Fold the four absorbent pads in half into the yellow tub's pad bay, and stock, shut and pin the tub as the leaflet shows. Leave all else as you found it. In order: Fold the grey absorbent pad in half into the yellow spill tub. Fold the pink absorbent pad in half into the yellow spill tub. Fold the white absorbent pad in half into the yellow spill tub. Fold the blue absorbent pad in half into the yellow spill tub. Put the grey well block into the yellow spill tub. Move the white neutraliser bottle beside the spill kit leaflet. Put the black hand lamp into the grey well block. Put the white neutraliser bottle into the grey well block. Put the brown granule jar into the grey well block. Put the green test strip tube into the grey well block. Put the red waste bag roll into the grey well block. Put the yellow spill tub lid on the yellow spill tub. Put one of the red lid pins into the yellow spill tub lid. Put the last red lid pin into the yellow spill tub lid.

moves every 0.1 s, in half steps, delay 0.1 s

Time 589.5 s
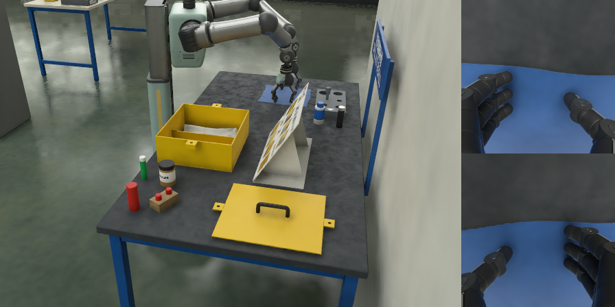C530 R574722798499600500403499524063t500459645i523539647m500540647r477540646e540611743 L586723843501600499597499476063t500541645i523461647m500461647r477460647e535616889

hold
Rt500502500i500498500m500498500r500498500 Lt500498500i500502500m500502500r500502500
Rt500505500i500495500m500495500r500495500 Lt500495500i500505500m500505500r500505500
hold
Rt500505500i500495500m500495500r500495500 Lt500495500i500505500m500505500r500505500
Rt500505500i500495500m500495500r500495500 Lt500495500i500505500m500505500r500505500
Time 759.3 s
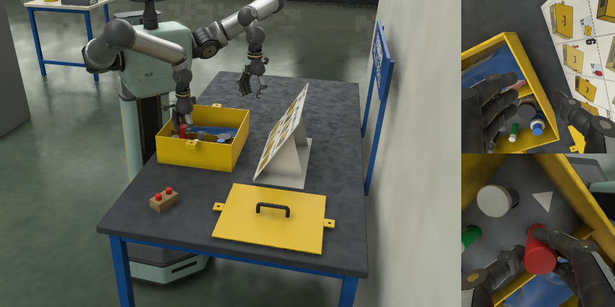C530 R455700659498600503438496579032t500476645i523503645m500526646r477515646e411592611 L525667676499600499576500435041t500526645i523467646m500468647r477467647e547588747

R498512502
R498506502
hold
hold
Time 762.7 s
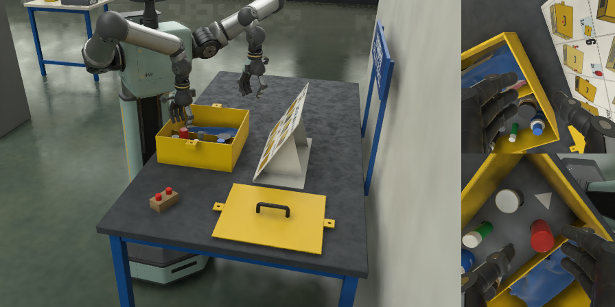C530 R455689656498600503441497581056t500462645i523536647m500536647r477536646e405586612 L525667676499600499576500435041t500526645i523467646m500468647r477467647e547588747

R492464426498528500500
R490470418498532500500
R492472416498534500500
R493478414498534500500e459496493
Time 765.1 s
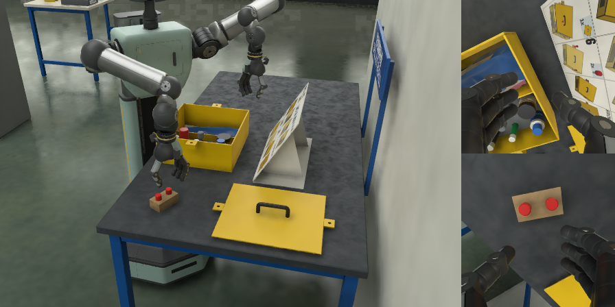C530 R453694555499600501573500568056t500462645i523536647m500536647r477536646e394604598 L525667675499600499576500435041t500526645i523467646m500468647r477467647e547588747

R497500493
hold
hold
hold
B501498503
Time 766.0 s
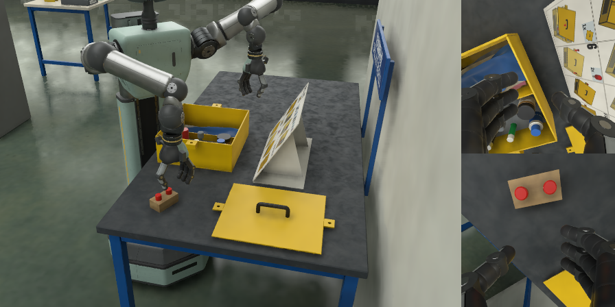C530 R460694551499600500571500570056t500462645i523536647m500536647r477536646e399606594 L526667677499600499579500439041t500526645i523467646m500468647r477467647e545588749

B526469559
B529465566
B531463571
B533462575
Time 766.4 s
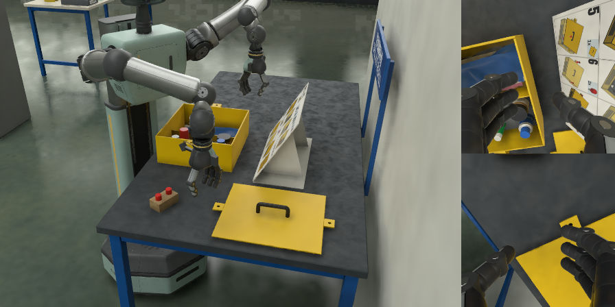C530 R485695545499600501557500582056t500462645i523536647m500536647r477536646e416606578 L526667681499600499589500454041t500526645i523467646m500468647r477467647e533588755

B533462574
B533463573
B531465570
B527469562
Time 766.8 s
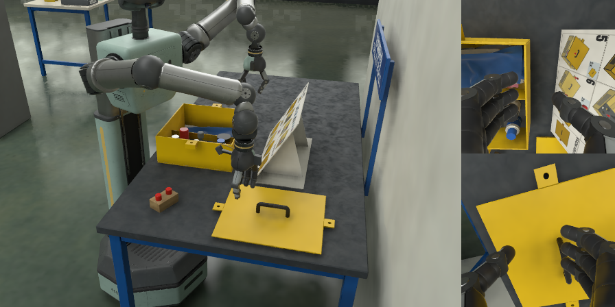C530 R517695544499600500537500593056t500462645i523536647m500536647r477536646e442606561 L526667686500600499597500475041t500526645i523467646m500468647r477467647e516589760

B523472553
B518477543
B512485529
B507492517
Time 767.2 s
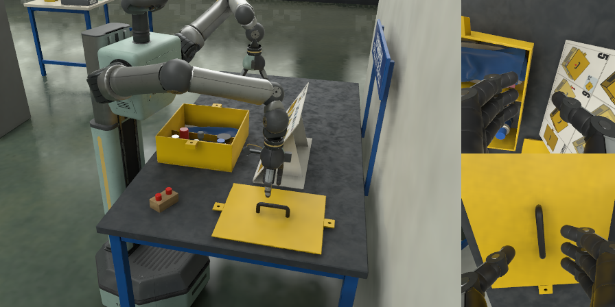C530 R537695548499600500523500597056t500462645i523536647m500536647r477536646e463605553 L526667690500600499599500490041t500526645i523467646m500468647r477467647e503589761

hold
hold
hold
hold
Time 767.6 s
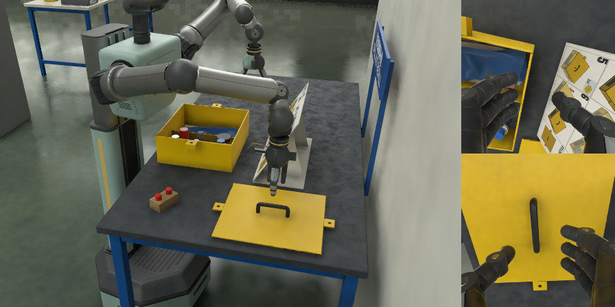C530 R539694549499600500521500598056t500462645i523536647m500536647r477536646e467605552 L525667691500600499600500492041t500526645i523467646m500468647r477467647e501589762

hold
hold
hold
R496498501
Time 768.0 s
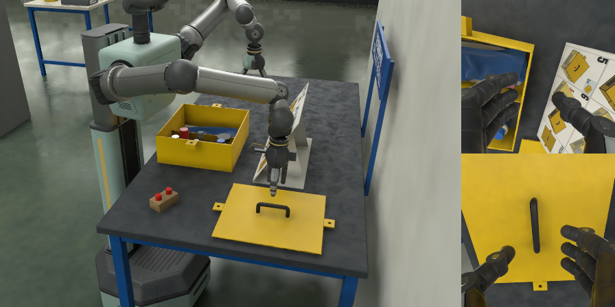C530 R540695549499600500521500598056t500462645i523536647m500536647r477536646e467606552 L526667691500600499600500492041t500526645i523467646m500468647r477467647e501589762

hold
hold
R496506499t500503500i500497500m500497500r500497500
R496514499t500507500i500495500m500495500r500494500
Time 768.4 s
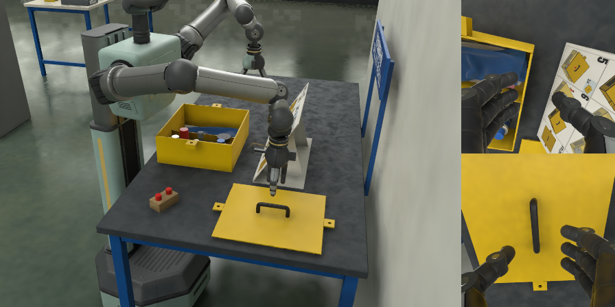C530 R539695549499600500521500598056t500462645i523536647m500536647r477536646e467606552 L526667691500600499600500492041t500526645i523467646m500468647r477467647e501588762

R495528497t500510500i500495500m500495500r500495500
R495536497500502498500t500505500i500495500m500495500r500495500
R493542496t500505500i500495500m500495500r500495500
R493544496500502498500t500503500i500495500m500495500
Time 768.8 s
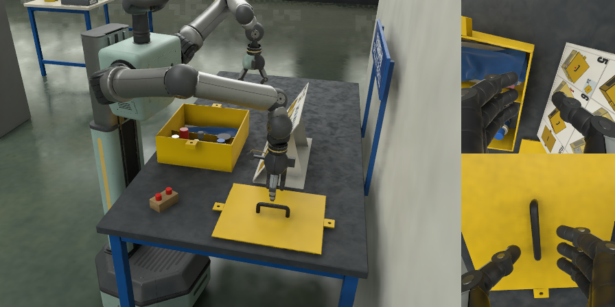C530 R539701549500600500522500598044t500469645i523530647m500531647r477530646e467609551 L526667691500600499600500492041t500526645i523467646m500468647r477467647e501589762

R495542497t500504499i500498499m500498499r500499500
R496536499t500510498i500496499m500495499r500496500
R498532500t500501500i500499500m500499500r500499500
R498530502t500505499i500497500m500497500r500497500
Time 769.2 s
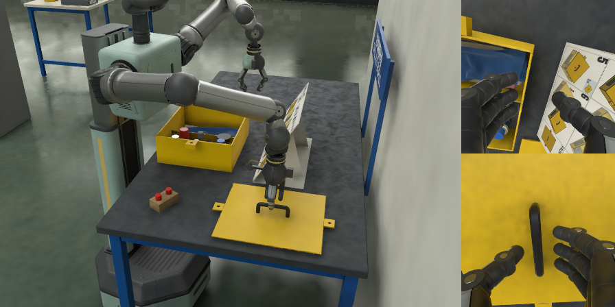C530 R539710548500600500523500597033t500475644i523526646m500526646r477526646e467614549 L526667691500600499600500492041t500526645i523467646m500468647r477467647e501589762

R496522501t500497501i500500501m500501500r500500501
R496514499
Ri500501500m500501500r500501500
hold
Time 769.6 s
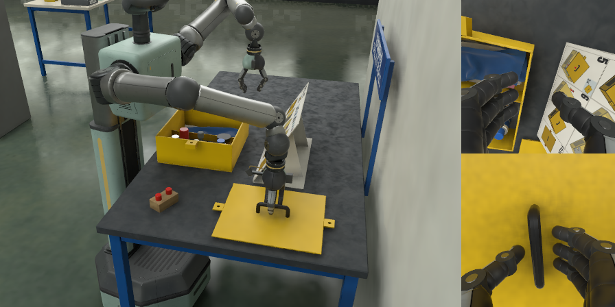C530 R539715548500600500523500597034t500474645i523525647m500526646r477526647e467617549 L526667691500600499600500492041t500526645i523467646m500468647r477467647e501589762

hold
Rt500503500i500496500m500497500r500495500
Rt500505500m500496500
Ri500495500r500495500
Rt500505500i500495500m500496500r500495500
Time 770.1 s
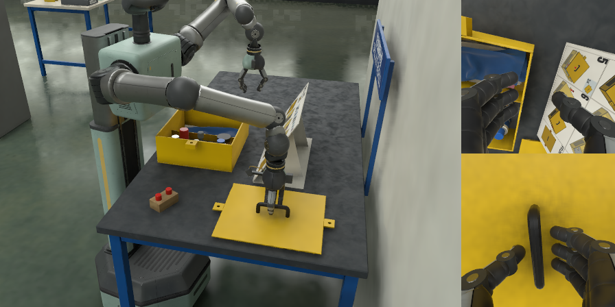C530 R539715548500600500523500597030t500476645i523523646m500523646r477522647e467617549 L526667691500600499600500492041t500526645i523467646m500468647r477467647e501589762

Rt500505500i500495500m500496500r500495500
Rt500505500i500495500m500496500r500495500
Rt500505500i500495500m500496500r500495500
Rt500505500i500495500m500496500r500495500
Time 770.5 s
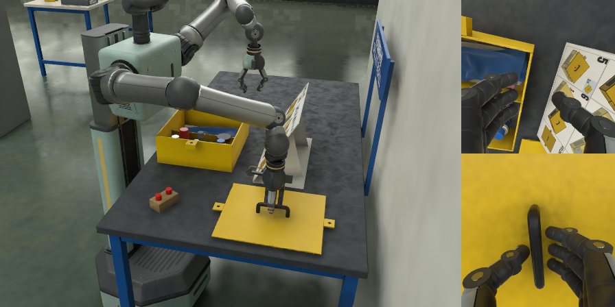C530 R539715548500600500523500597020t500481645i523517646m500519646r477517647e467617549 L526667691500600499600500492041t500526645i523467646m500468647r477467647e501589762

Rt500505500i500495500m500496500r500495500
Rt500505500i500495500m500496500r500495500
Rt500502500i500495500m500496500r500495500
Rt500499500i500495500m500496500r500495500
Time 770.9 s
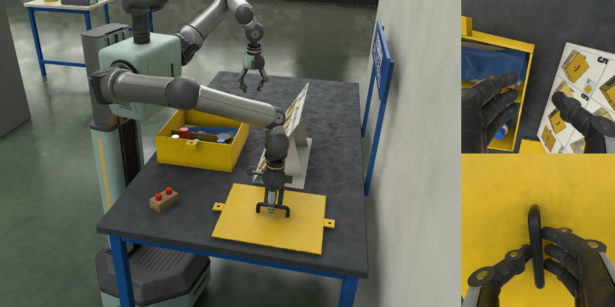C530 R539715548500600500523500597011t500485645i523511647m500515646r477511647e467617549 L526667691500600499600500492041t500526645i523467646m500468647r477467647e501589762

Ri500495500m500496501r500494500
Ri500500499m500496501r500499500
Ri500501499m500495500r500500499
Rm500494499
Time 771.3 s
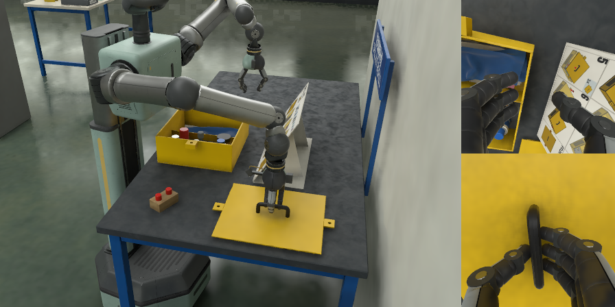C530 R539715548500600500523500597009t500484645i523509647m500510647r477509647e467617549 L526667691500600499600500492041t500526645i523467646m500468647r477467647e501589762

Rt500505498i500497499m500497498r500496498
Rt500516493i500491497m500492496r500489496
Rt500526486i500485494m500487493r500484493
Rt500528484i500485493m500485492r500483492
Rt500525485m500485493r500485493
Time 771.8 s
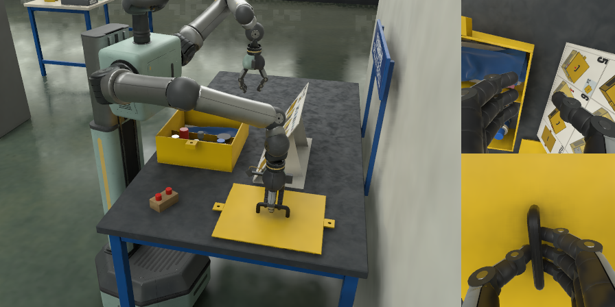C530 R539715548500600500523500597002t500488644i523508646m500507646r477506646e468617549 L526667691500600499600500492041t500526645i523467646m500468647r477467647e501589762

Rt500518490i500489495m500488495r500487494
Rt500518490i500492497r500490496
hold
Rt500518489m500485493
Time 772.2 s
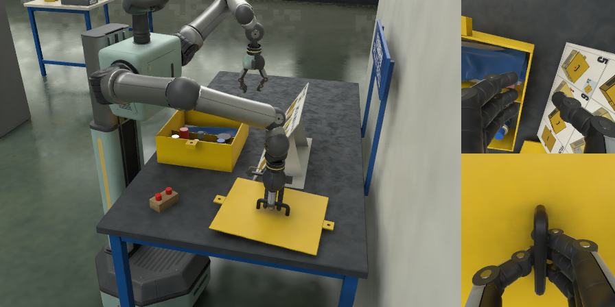C530 R538715548500600500523500597000t500495640i523501643m500507646r477500644e467617548 L526667691500600499600500492041t500526645i523467646m500468647r477467647e501589762

Rt500518489i500491496r500491496
hold
Rr500490495
Ri500493497
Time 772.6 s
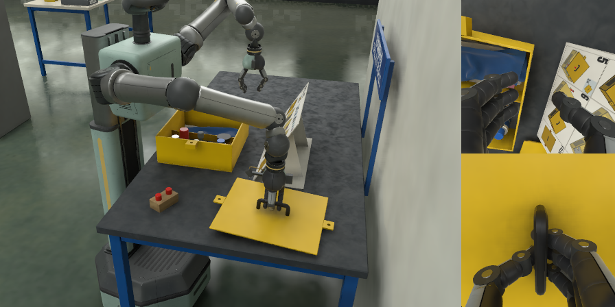C530 R539715548500600500523500597000t500496641i523501643m500507646r477500644e467617549 L526667691500600499600500492041t500526645i523467646m500468647r477467647e501589762

R498492502
hold
R496492501m500484493
R496494501i500492497
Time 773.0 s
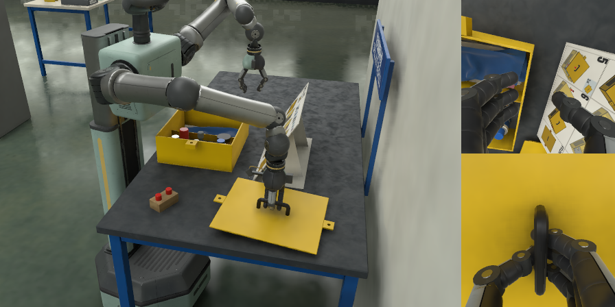C530 R539715548500600500523500597000t500496641i523501644m500507646r477499644e467617549 L526667691500600499600500492041t500526645i523467646m500468647r477467647e501589762

hold
Rt500519489
R496492501
R496486499
R496478499t500519488i500492496
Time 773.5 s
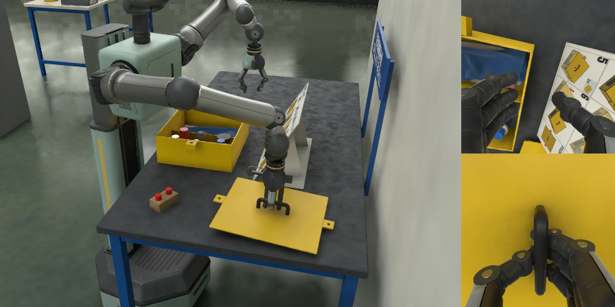C530 R538715548500600500523500597000t500496641i523500644m500507646r477499644e467617548 L526667691500600499600500492041t500526645i523467646m500468647r477467647e501589762

R496472499m500483492
R494468499
R495466497
R495468497
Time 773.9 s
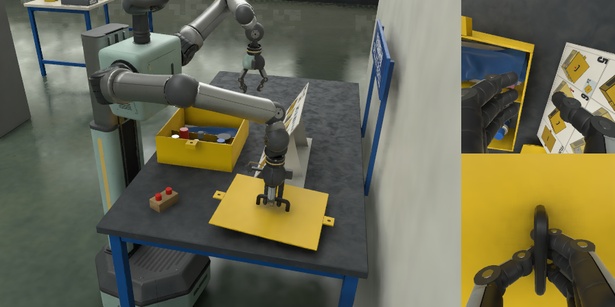C530 R538710548500600500523500597000t500496641i523500644m500507646r477499644e466614548 L526667691500600499600500492041t500526645i523467646m500468647r477467647e501589762

R494470499
R494478499
R494484499
hold
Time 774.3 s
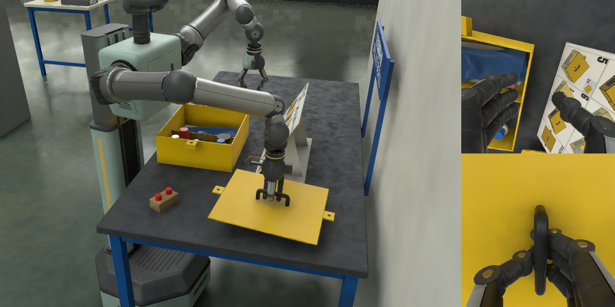C530 R538705548500600500523500597000t500496641i523500644m500507646r477499644e465612548 L526667691500600499600500492041t500526645i523467646m500468647r477467647e501589762

hold
hold
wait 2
R498498500r500491496
hold
